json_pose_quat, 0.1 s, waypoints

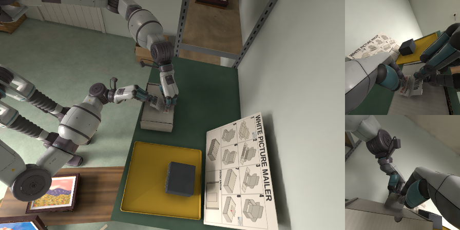R 694 39 976, 92 5 -38, 38 -22 90, 0, tips 21 47 153, 25 62 154, 8 56 79. L 773 46 948, 9 -15 -98, -55 82 -18, 0, tips 20 -53 152, 25 -66 155, 9 -56 79. Base. Camera 776 -448 1692, 3 51 -86, 98 14 12
{"right": {"position": [0.694, 0.039, 0.976], "rotation": [0.332, 0.641, 0.529, 0.446], "gripper": 0.000, "thumb": [0.021, 0.047, 0.153], "index": [0.025, 0.062, 0.154], "middle": [0.008, 0.056, 0.079]}, "left": {"position": [0.773, 0.046, 0.948], "rotation": [0.023, -0.289, 0.953, -0.086], "gripper": 0.000, "thumb": [0.020, -0.053, 0.152], "index": [0.025, -0.066, 0.155], "middle": [0.009, -0.056, 0.079]}, "base": [0.000, 0.000, 0.000]}

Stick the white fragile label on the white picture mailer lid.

{"right": {"position": [0.693, 0.039, 0.976], "thumb": [0.021, 0.046, 0.153], "index": [0.026, 0.063, 0.154], "middle": [0.009, 0.056, 0.079]}, "left": {"position": [0.773, 0.046, 0.940], "rotation": [0.024, -0.292, 0.952, -0.089], "thumb": [0.027, -0.089, 0.134], "index": [0.032, -0.030, 0.136], "middle": [0.009, -0.055, 0.078]}, "base": [0.000, -0.001, 0.000]}
